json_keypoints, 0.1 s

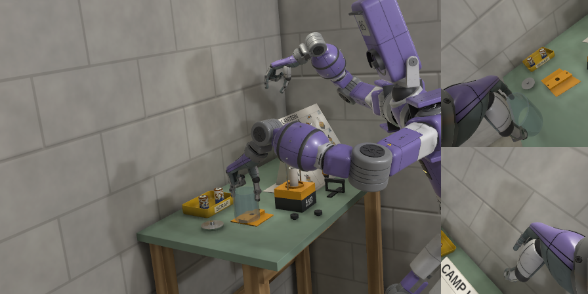R 465 -394 381, 32 -11 -94, 89 -30 34, 28, tips 16 17 124, 15 77 126, 6 44 74, -10 40 66. L 611 164 153, 1 0 -100, -82 57 -1, 47, tips 14 -5 125, 15 -89 126, 6 -45 63, -10 -43 56. Base. Camera 588 1597 643, 5 -97 -23, -99 -3 -11
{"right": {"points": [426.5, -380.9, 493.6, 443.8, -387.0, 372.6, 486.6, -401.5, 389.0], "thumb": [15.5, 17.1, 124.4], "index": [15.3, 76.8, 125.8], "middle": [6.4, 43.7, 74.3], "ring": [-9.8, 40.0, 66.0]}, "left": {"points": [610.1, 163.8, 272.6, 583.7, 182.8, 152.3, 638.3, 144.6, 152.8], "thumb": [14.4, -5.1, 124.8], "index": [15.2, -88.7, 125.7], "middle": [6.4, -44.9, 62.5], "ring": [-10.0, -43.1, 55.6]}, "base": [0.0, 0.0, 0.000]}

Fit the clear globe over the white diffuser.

{"right": {"points": [426.7, -381.3, 493.8, 444.1, -387.3, 372.8, 486.8, -401.8, 389.2], "thumb": [15.6, 16.9, 124.4], "index": [15.3, 76.9, 125.8], "middle": [6.5, 43.7, 74.4], "ring": [-9.8, 40.1, 65.5]}, "left": {"points": [599.0, 144.4, 320.2, 578.6, 159.0, 200.1, 620.7, 129.6, 200.3], "thumb": [15.7, -24.3, 123.9], "index": [16.3, -70.0, 124.9], "middle": [6.4, -44.9, 63.0], "ring": [-10.0, -42.6, 55.7]}}
